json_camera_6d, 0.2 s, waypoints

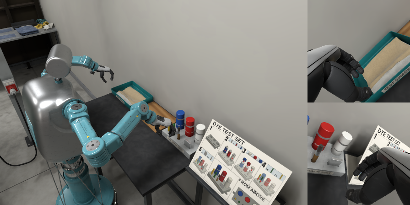R 60 164 1216, 12 78 61, 99 -11 -5, 33, tips 15 23 125, 22 71 126, 4 71 126. L -339 -170 1744, 16 76 62, -84 44 -32, 33, tips 15 -23 124, 21 -71 125, 4 -71 125. Base. Camera 1038, -4 -82 -57
{"right": {"position": [0.060, 0.164, 1.216], "rotation": [-0.027, -0.614, 0.789, 0.993, -0.108, -0.050], "gripper": 0.033, "thumb": [0.015, 0.023, 0.125], "index": [0.022, 0.071, 0.126], "middle": [0.004, 0.071, 0.126]}, "left": {"position": [-0.339, -0.170, 1.744], "rotation": [0.521, 0.472, -0.711, -0.838, 0.439, -0.323], "gripper": 0.033, "thumb": [0.015, -0.023, 0.124], "index": [0.021, -0.071, 0.125], "middle": [0.004, -0.071, 0.125]}, "base": [0.000, 0.000, 0.000]}

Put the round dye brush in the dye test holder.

{"right": {"position": [0.058, 0.164, 1.216], "rotation": [-0.028, -0.614, 0.788, 0.993, -0.106, -0.047], "gripper": 0.033, "thumb": [0.015, 0.023, 0.125], "index": [0.022, 0.071, 0.126], "middle": [0.004, 0.071, 0.126]}, "left": {"position": [-0.339, -0.169, 1.744], "rotation": [0.527, 0.466, -0.710, -0.835, 0.438, -0.332], "gripper": 0.034, "thumb": [0.015, -0.022, 0.124], "index": [0.021, -0.070, 0.125], "middle": [0.004, -0.071, 0.125]}, "base": [0.000, 0.001, 0.000]}
